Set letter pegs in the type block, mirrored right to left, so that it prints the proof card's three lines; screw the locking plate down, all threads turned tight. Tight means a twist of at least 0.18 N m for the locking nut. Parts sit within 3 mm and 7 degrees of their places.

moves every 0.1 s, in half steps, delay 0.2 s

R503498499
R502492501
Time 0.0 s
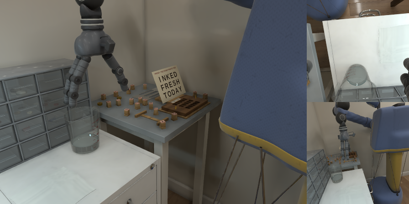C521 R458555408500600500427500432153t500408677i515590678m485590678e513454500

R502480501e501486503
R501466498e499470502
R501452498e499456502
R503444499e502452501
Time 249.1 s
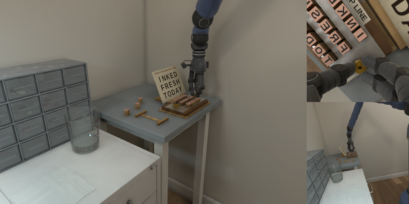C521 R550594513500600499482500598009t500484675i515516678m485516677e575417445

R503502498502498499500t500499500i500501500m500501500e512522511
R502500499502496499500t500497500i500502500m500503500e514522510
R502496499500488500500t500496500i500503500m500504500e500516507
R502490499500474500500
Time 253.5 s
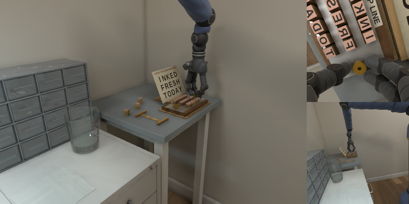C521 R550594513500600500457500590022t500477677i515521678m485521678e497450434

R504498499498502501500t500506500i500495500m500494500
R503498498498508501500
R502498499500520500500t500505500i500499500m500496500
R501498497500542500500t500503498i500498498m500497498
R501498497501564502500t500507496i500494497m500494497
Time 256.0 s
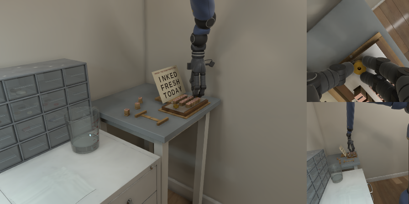C521 R550595514500600500505500400012t500482676i515516677m485515677e524426439

R507496496500610500500e549494513
R507496496500610500500
R506496494502612499500
R506496494502612499500m500491497
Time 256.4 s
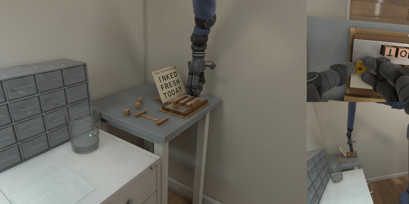C521 R550594514500600500432500427011t500483676i515516677m485517678e534421440

R503496493501612502500
R503498493501612502500e562504514
R501498494500612500500
R499498496502614499500
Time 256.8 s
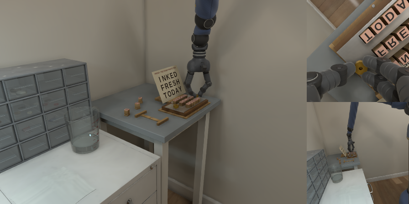C521 R551594513499600500401499512011t500485676i515517677m485518678e552416442

R499496496502614499500
R501498497500614500500e565520515
R501498497500604500500
R502498499502566499500
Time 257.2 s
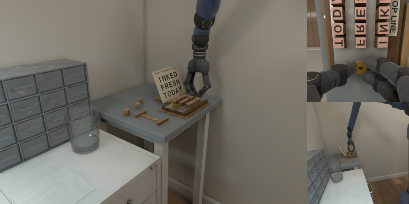C521 R550594513500600500435500576011t500485675i515518677m485518678e563416444

hold
hold
hold
R499496498500500500500
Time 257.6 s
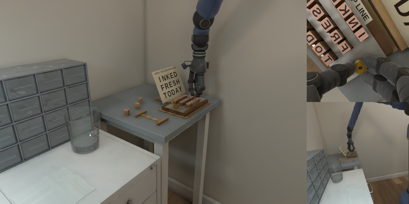C521 R550594513499600500480500598010t500485676i515518677m485517678e573417444

hold
hold
hold
R499496498500500500500
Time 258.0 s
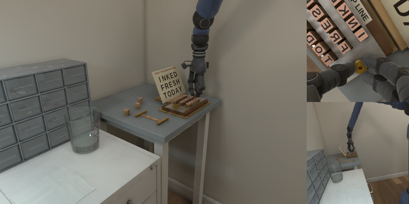C521 R550594513499600499480500598010t500484676i515517677m485517678e573417445

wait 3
R502500499t500505498i500496499m500494498e500516507
R503500498502498499500t500501500i500499500m500499500e507520510
R503500498t500499500i500501500m500502500e511520509
R503500498499494498500t500498500i500503500m500503500e511520509
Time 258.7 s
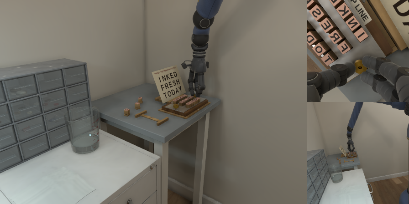C521 R550594513499600499480500598009t500485676i515517677m485516678e574417445

R502494499499482498500t500497500i500504500m500504500e494512506
R502488499500464500500t500497500
R502484499500434500500
R501486497500404500500t500498500m500501500
